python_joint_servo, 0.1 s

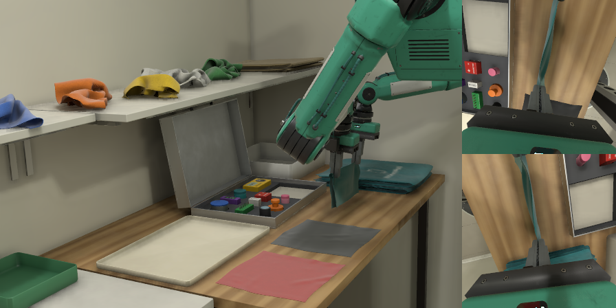R joints -8 56 -25 120 44 -76 -49, 374 -348 125, 10 7 -99, 99 -4 9, 2. L joints 36 -5 -81 88 29 -92 -8, 379 -184 123, 11 -7 -99, -99 3 -11, 2. Torso joints 843. Base. Camera -279 1518 585, 50 -84 -21, -87 -50 -4
right.servo_j([-0.135, 0.977, -0.428, 2.100, 0.761, -1.332, -0.862])
right.gripper.move(0.002)
left.servo_j([0.626, -0.081, -1.419, 1.530, 0.505, -1.610, -0.143])
left.gripper.move(0.002)
torso.move(0.843)
base.move(0.000, 0.000, 0.000)

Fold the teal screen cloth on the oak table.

right.gripper.move(0.000)
left.gripper.move(0.000)
